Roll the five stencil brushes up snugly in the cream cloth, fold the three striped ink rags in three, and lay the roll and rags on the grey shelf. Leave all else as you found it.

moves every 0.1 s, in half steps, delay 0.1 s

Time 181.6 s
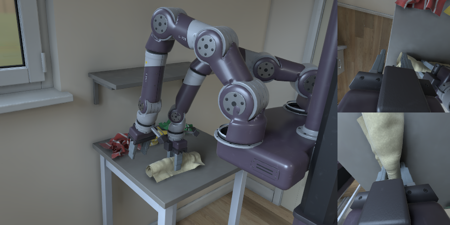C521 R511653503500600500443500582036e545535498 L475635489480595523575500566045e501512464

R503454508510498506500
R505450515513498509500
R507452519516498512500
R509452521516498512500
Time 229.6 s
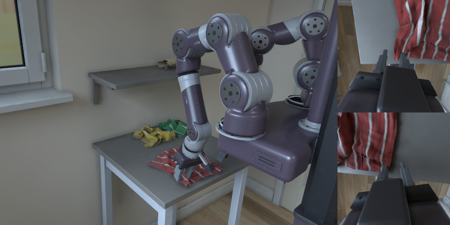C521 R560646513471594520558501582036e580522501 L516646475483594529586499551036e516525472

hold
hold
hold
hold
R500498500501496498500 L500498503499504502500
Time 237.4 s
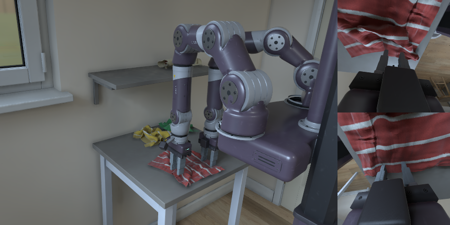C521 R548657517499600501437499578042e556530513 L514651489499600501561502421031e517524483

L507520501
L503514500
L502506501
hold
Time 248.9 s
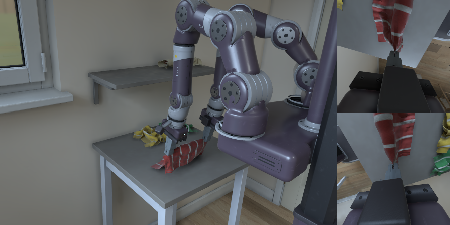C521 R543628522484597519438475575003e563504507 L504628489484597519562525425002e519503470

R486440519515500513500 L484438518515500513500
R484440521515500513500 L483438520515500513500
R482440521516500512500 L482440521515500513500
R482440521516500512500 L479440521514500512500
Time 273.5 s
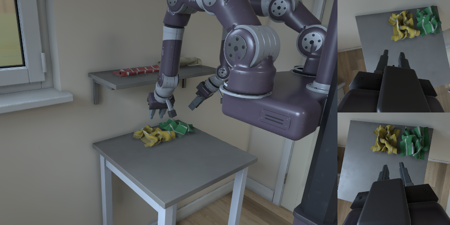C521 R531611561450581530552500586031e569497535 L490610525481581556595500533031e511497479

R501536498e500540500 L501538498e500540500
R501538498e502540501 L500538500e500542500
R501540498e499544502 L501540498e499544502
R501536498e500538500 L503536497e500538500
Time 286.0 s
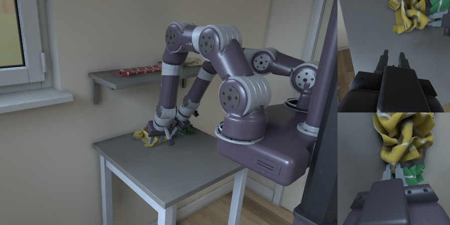C521 R508652578464587534436450559004e559544535 L490637525481581555595500533031e511523478

R501496498500500500495
hold
hold
R504500498
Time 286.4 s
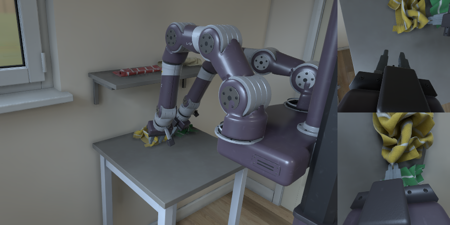C521 R508652578464587534436450559003e559544535 L490637525481581555595500533031e511523479

hold
hold
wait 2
R505492494
R508484491
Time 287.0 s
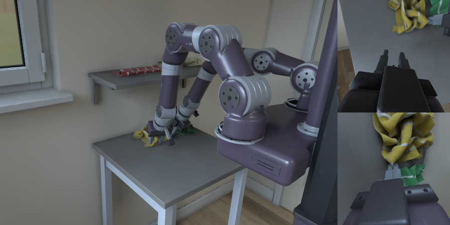C521 R508652578464587534436450559003e559544535 L490637525481581555595500533031e511523478

R512474484
R517470478
R521466473
R523468470
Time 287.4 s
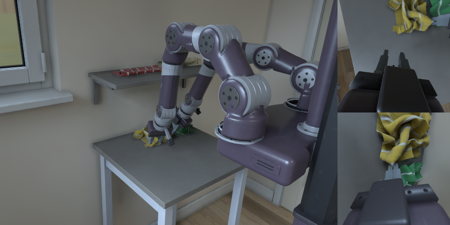C521 R511646574464587534437450559003e560536533 L490637525481581555595500533031e511523479

R525472466
R526476464498498499500
R527476463
R528478461497498497500
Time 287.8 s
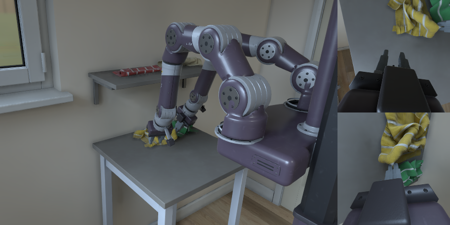C521 R516641567464587534436450559003e561528530 L490637525481581555595500533031e511523479

R528480461497496497500
R531484461497496497500
R531486461497498497500
R533490462497498497500
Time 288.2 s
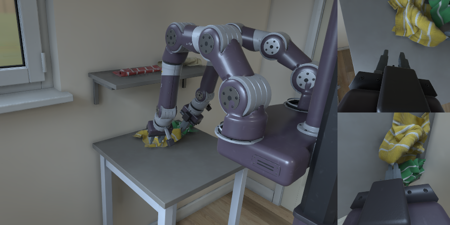C521 R522638558464588531434453558003e562522527 L490637525481581555595500533031e511523479

R533490462497496497500
R533490462
R533492462498498499500
R534494461498498499500
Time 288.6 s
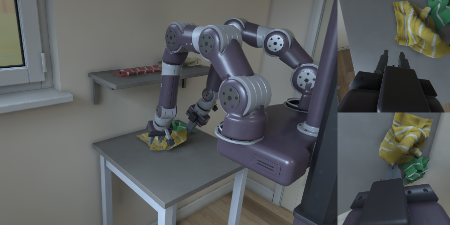C521 R528636551465589529432454558003e564518524 L490637525481581555595500533031e511523479

R533494462498496496500
R529496467
R524498476498498499500
R517498483
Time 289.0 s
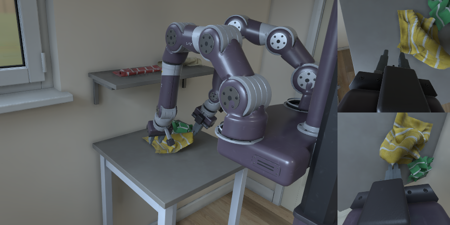C521 R534636544466590528431456557003e564516522 L490637525481581555595500533031e511523479

R508498491
hold
hold
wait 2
R503490497
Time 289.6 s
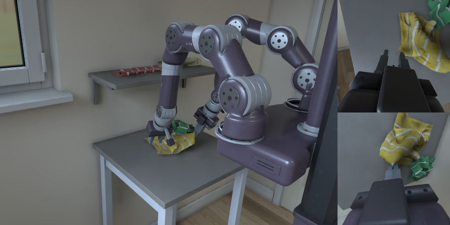C521 R535636543466590528430456557003e564515521 L490637525481581555595500533031e511523479

R503480497500502500500
R504468495497504500500
R504458493497504500500
R505450491497504503500
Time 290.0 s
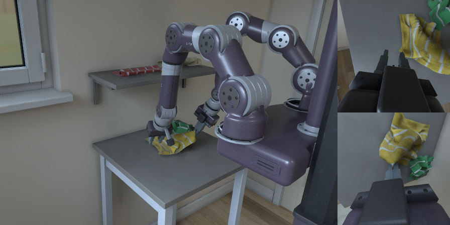C521 R536631543466590527432456558003e567510519 L490637525481581555595500533031e511523479

R504444493497506503500
R504444493497508503500
R502444491497508503500
R502444491496508505500
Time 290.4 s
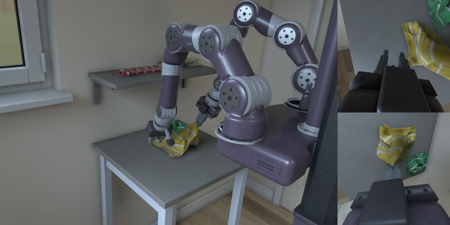C521 R536620541465590527435456562003e573500515 L490637525481581555595500533031e511523479

R501444493496508505500
R500444494496508505500
R500444494496508505500
R500444494496510505500
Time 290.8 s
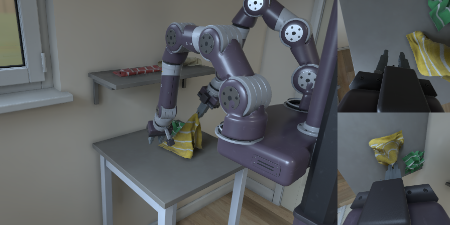C521 R536608540464589527440455567003e580491510 L490637525481581555595500533031e511523479

R498444496496510505500
R497444495496510505500
R497444495496510505500
R497444495496512507500
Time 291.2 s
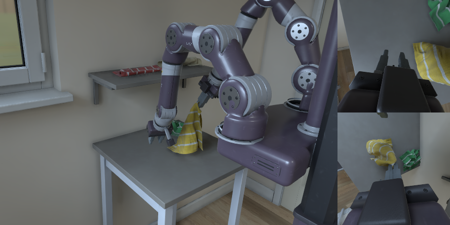C521 R536597539462588528447455572003e587484506 L490637525481581555595500533031e511523479

R497446495496512507500
R498454496498510506500
R497462497497508503500
R497468497497508503500e523492486
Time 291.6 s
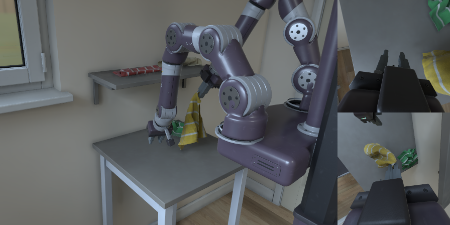C521 R535586538460587528455454577003e592478502 L490637525481581555595500533031e511523479

R497474495497508503500e526500483
R502484494497506503500e524508484
R501482496
hold
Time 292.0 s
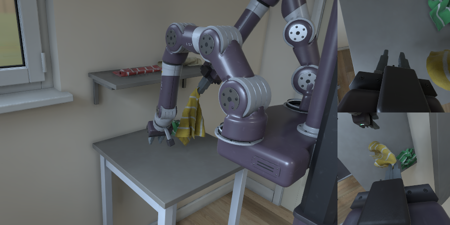C521 R534582538459586529460454579003e596478500 L490637525481581556595500533031e511523478

hold
R501500498
hold
hold
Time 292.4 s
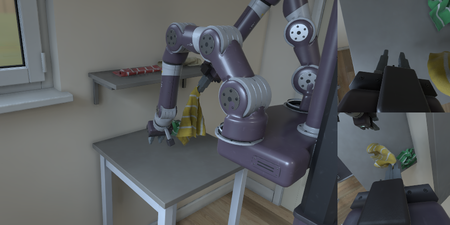C521 R534582538459586529460454579003e596478500 L490637525481581555595500533031e511523478

hold
hold
hold
hold
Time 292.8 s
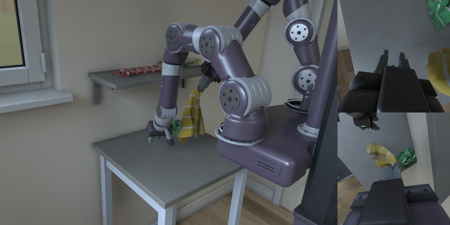C521 R534581537459586529460454579003e596478500 L490637525481581555595500533031e511523478

hold
hold
hold
hold
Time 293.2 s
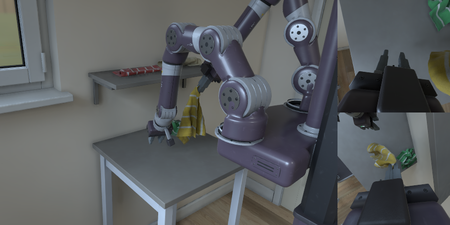C521 R534582537459586529460454579003e596478500 L490637525481581555595500533031e511523478

hold
hold
hold
hold
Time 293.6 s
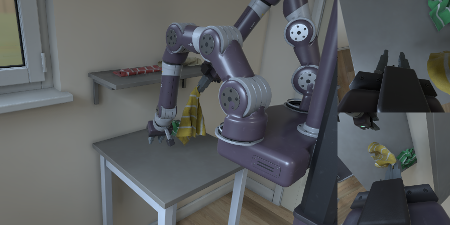C521 R534582537459586529460454579003e596478500 L490637525481581555595500533031e511523478

hold
hold
hold
hold
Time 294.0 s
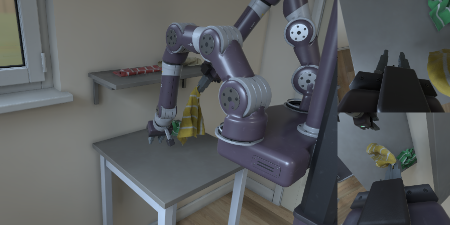C521 R534582537459586529460454579003e596478500 L490637525481581555595500533031e511523478

hold
hold
hold
hold
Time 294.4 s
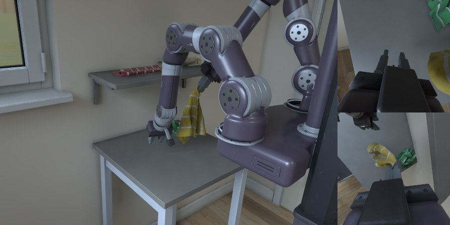C521 R534582537459586529460454579003e596478500 L490637525481581555595500533031e511523478

hold
hold
L508498491
L516496482502500501500
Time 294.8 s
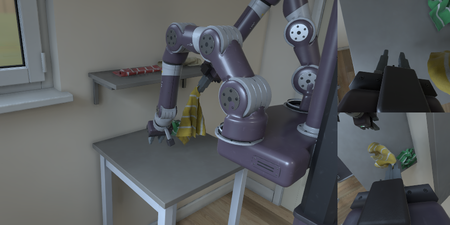C521 R534582537459586529460454579003e596478500 L490637525481581555595500533031e511523478

L525490468
L533488459504500501500
L538486453506502502500
L539486452506500502500
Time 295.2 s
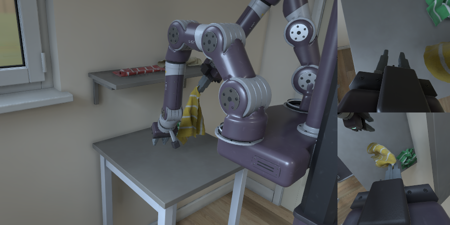C521 R534582537459586529460454579003e596478500 L496635517480579558595500532031e513520476

L538484456507500501500
L535482459507500501497
L534480464509500502500
L538480469510500504500
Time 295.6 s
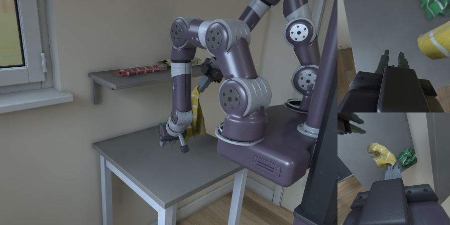C521 R534582537459586529460454579003e596478500 L503631509479576561595500533028e515518473

L545478478510500504500
L553474488513498503500
L561474500515498505500
L566474510515496505500
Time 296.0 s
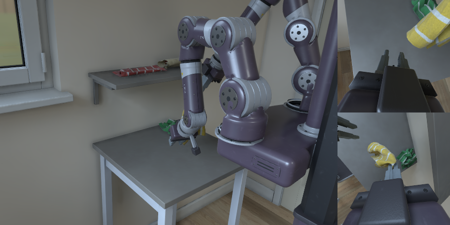C521 R534582537459586529460454579003e596478500 L514627506476570568594500534028e524518475

L562476520512496505500e577502533
L554480526510496504500
L546484532509498502500
L544486535506498502497
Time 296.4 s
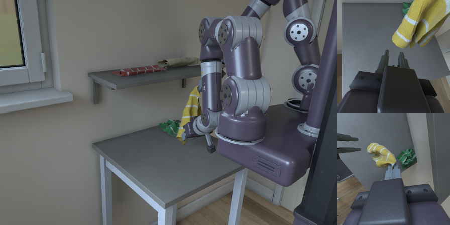C521 R534582537459587529460455580003e596477500 L525623511472564572593500536028e539518480

L542488537506496502500
L541492533
L533494526503498500500
L524494518500498500500
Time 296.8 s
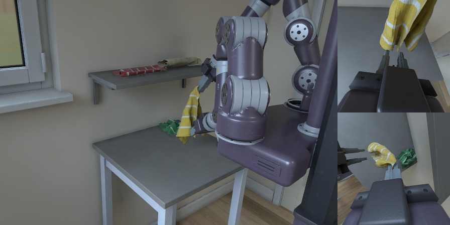C521 R534582537459587529460455580003e596477500 L533621518470561573592500538025e549517482

L512496508
L504498501
hold
hold
hold
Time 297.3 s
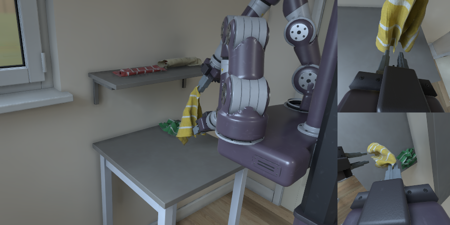C521 R534582537459587529460455580003e596477500 L535621519469562572592500539025e553516482

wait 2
L498500499
hold
L500498497
hold
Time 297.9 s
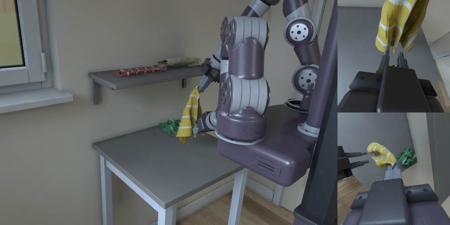C521 R534582537459587529460455580003e596477500 L534621519469562572592500539025e553516482

hold
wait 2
L500502503
L498504506
L495510512
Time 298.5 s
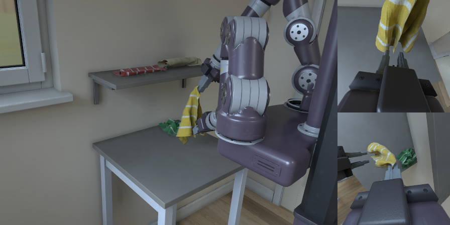C521 R534582537459587529460455579003e596477500 L534621520469562573592500539025e553516482

L494512516
L494514519
L494514519
L494514519
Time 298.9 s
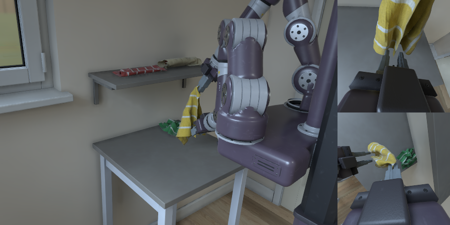C521 R534582537459587529460455580003e596477500 L533624524469562573592500539025e551520485

L494514519
L495510515
L498506509
L500502503
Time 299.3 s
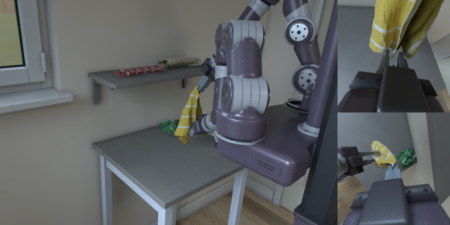C521 R534582538459587529460455580003e596477500 L532627528469562572592500539025e550522486

hold
hold
L501498498500500500487
hold
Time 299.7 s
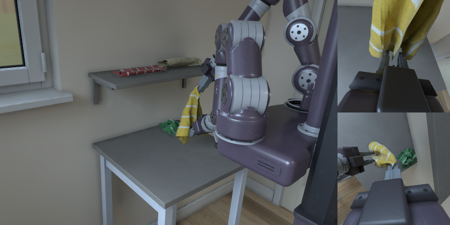C521 R534582537459587529460455579003e596477500 L532627528469562572592500539012e550522486

hold
hold
L500498497502500501488
hold
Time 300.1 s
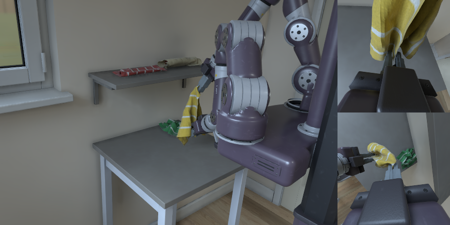C521 R534582537459587529460455580003e596477500 L532627528469562573592500539002e550522486

hold
hold
L501498498
hold
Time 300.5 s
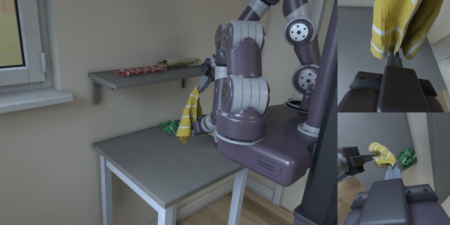C521 R534582538459587529460455580003e596477500 L532627528469561573592500539002e550523486

hold
hold
hold
hold
hold
